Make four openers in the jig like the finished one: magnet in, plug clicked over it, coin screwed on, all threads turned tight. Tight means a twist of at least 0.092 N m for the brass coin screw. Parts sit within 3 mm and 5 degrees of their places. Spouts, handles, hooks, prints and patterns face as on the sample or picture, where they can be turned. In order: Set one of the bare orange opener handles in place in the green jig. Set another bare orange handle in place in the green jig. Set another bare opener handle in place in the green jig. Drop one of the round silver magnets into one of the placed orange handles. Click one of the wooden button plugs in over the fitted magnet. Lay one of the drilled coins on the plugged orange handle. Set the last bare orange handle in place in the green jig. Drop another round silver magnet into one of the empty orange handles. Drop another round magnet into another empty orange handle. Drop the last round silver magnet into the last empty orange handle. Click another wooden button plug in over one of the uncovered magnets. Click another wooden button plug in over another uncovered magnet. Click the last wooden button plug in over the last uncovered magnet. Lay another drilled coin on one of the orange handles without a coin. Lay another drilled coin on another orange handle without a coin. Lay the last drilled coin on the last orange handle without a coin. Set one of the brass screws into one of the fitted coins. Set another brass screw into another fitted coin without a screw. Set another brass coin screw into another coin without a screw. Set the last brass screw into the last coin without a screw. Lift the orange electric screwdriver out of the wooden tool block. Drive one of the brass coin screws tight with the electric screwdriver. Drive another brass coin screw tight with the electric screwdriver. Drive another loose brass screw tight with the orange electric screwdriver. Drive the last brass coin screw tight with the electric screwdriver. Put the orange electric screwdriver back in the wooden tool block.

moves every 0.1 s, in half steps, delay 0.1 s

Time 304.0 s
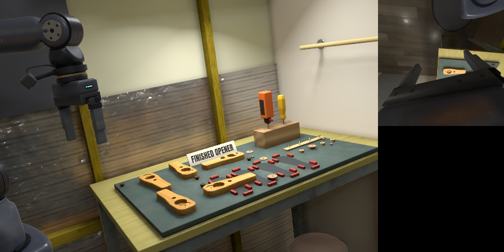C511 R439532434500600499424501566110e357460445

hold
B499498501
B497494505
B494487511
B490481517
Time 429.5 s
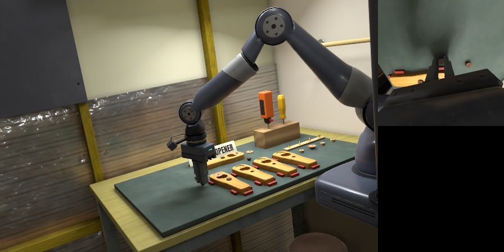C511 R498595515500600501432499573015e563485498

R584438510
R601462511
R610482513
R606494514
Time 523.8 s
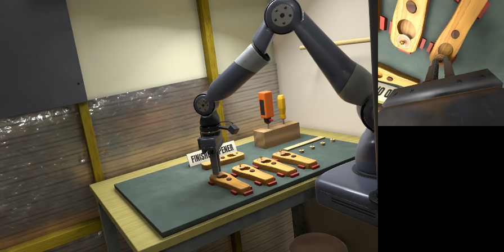C511 R511593523501600501470501404016e571480501

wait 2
R502494501
R502486501
R502470501
R502454501
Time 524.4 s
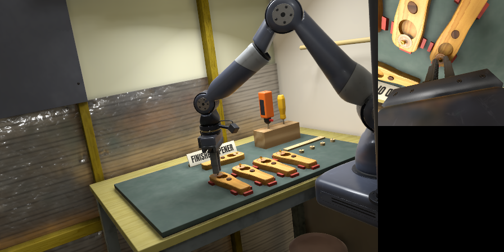C511 R511591523501600501470501404016e571479501

R502438501
R502428499
R504426501
R505426504
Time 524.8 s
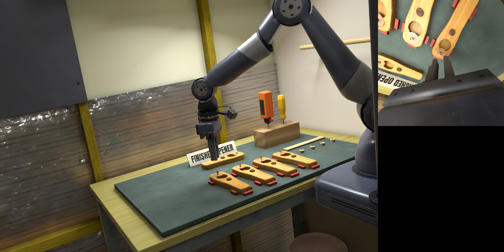C511 R511579523500600501470501405016e577475499

R512426516500504500500
R523424529500508500500
R535424545500512500500
R545426556500516500540
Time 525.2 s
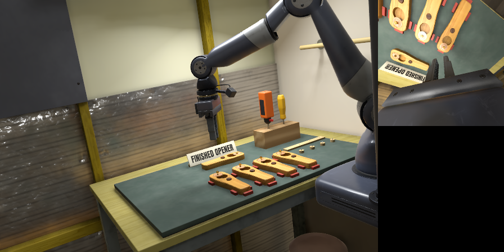C511 R513562527500600501467501405016e585470498

R549426563500518500540
R551428566500518500540
R552434568500520500535
R551446566501520498500
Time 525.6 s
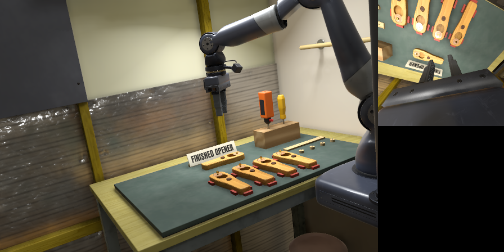C511 R524546540500600501455501411040e595466500

R550462567501518498500
R552480568500518500500
R551492566500518500500
R553498566500518500500
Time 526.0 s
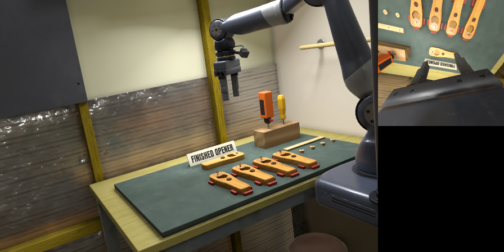C511 R535538555500600500443501418066e600465503

R553500566500518500500
R553500566502520501500
R551500566502520499500
R550498567501518498500
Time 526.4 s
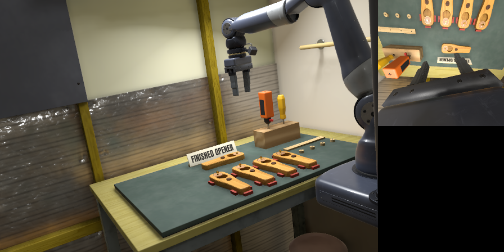C511 R546537569500600500431500427066e602466507

R551500566500518500500
R553500566502518501500
R553500566500518500500
R549498565500518500500
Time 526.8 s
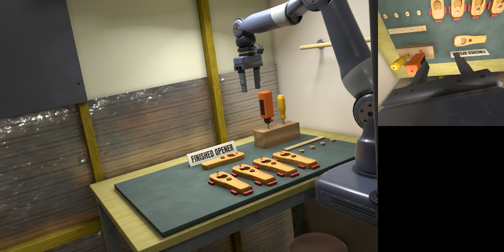C511 R558537584501600500422501438066e604468514

R549500565500518500500
R549500563502518501500
R539502548502514499500
R528506533501510498500
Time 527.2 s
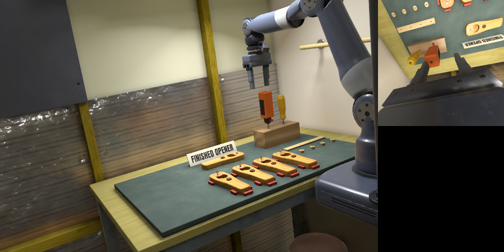C511 R569538598500600500414500449066e605471522

R516510519500506500500
R506510508
R502506499
hold
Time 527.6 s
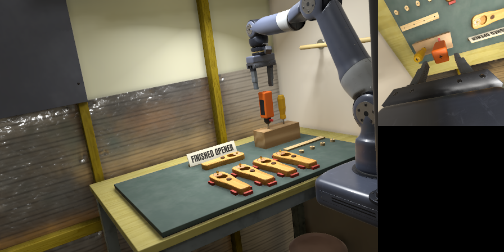C511 R572540603501600500411500454066e606473526

R502498499
hold
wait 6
R501498496
hold
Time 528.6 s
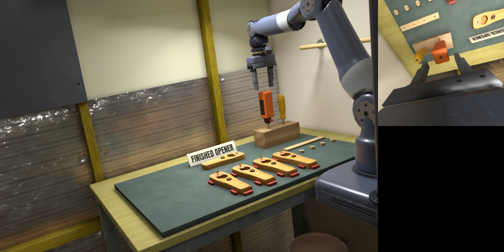C511 R573540603501600500411501454066e606473526

hold
hold
R503508497
R504518495
R504532495499500502500
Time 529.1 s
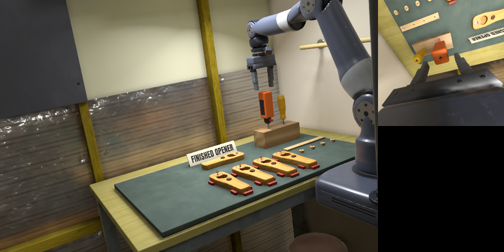C511 R573541602501600500411501454066e606472526

R501546496
R501558498
R501558498
R502544499
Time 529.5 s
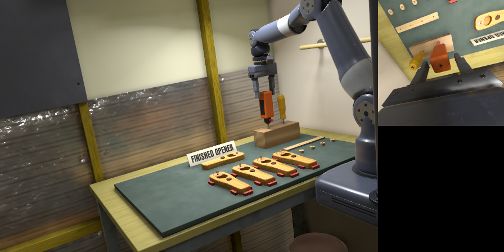C511 R573550602500600500411500453066e605473527

R502524499
hold
hold
R501498498502500501500
